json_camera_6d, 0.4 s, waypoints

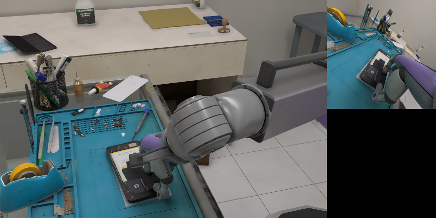R -19 136 692, -8 84 53, -37 -52 77, 15, tips 17 23 104, 17 72 105, 7 33 76, -8 29 69, -17 30 61. Camera 504, 1 -84 -54
{"arm": {"position": [-0.019, 0.136, 0.692], "rotation": [-0.926, 0.137, -0.351, -0.369, -0.519, 0.771], "gripper": 0.015, "thumb": [0.017, 0.023, 0.104], "index": [0.017, 0.072, 0.105], "middle": [0.007, 0.033, 0.076], "ring": [-0.008, 0.029, 0.069], "little": [-0.017, 0.030, 0.061]}}

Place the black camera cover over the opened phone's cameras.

{"arm": {"position": [-0.019, 0.139, 0.694], "rotation": [-0.930, 0.131, -0.344, -0.361, -0.514, 0.779], "gripper": 0.000, "thumb": [0.017, 0.026, 0.104], "index": [0.018, 0.068, 0.103], "middle": [0.007, 0.033, 0.076], "ring": [-0.008, 0.029, 0.068], "little": [-0.016, 0.031, 0.062]}}
